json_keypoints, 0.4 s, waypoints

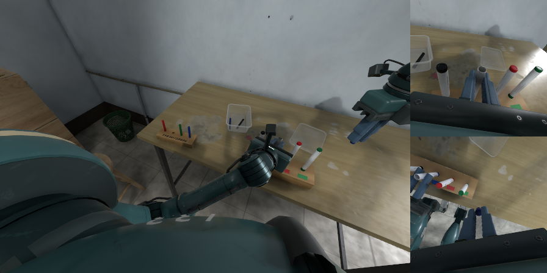R 513 -189 222, -1 0 -100, 56 -83 0, 12. L 514 -30 114, 91 -24 -34, -26 -97 0, 13. Base. Camera 101 36 496, 62 31 -72, 45 -89 0
{"right": {"points": [513.6, -189.1, 342.3, 503.7, -176.1, 222.4, 521.6, -202.6, 222.3]}, "left": {"points": [405.1, -1.1, 154.1, 510.1, -45.8, 113.6, 518.5, -14.1, 113.7]}, "base": [0.0, 0.0, 0.000]}

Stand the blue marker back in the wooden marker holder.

{"right": {"points": [513.5, -189.1, 342.2, 507.0, -181.1, 222.3, 518.2, -197.7, 222.2]}, "left": {"points": [405.1, -1.2, 154.2, 508.4, -52.1, 113.5, 520.1, -7.9, 113.7]}, "base": [0.0, -0.1, 0.000]}
